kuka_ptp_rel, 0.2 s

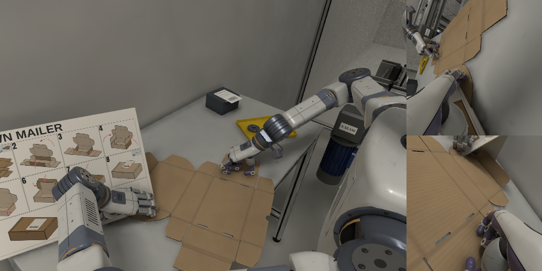R joints 73 72 -102 129 41 -41 43, 426 -215 -1, 1 0 -100, 84 55 1, 28, tips 16 17 107, 16 76 107, 6 43 74, -10 41 66, -22 39 59. L joints 73 35 -83 67 115 -73 -113, 601 152 7, 29 -15 -95, 64 77 7, 96, tips 15 36 106, 20 -130 106, 4 -130 108, -13 -131 104, -31 -125 83. Torso joints 689. Base. Camera 171 491 675, 41 -71 -57, -84 -54 7

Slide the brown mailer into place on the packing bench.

R: PTP_REL {A1 0.10, A2 0.00, A3 -0.05, A4 -0.42, A5 0.62, A6 0.63, A7 -0.71}
R: GRIP(30.3)
L: PTP_REL {A1 0.00, A2 -0.04, A3 0.00, A4 -0.06, A5 0.00, A6 -0.01, A7 -0.02}
